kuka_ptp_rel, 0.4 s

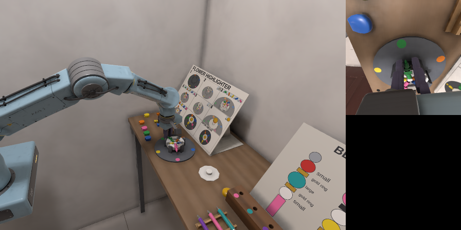R joints 11 62 27 67 -45 67 -108, 714 19 38, 1 1 -100, 95 30 1, 16. Torso joints 502. Base. Camera 403 -667 596, 38 77 -51, 90 -43 3

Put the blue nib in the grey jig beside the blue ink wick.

PTP_REL {A1 -0.24, A2 -1.35, A3 -0.24, A4 0.23, A5 0.52, A6 1.08, A7 1.38}
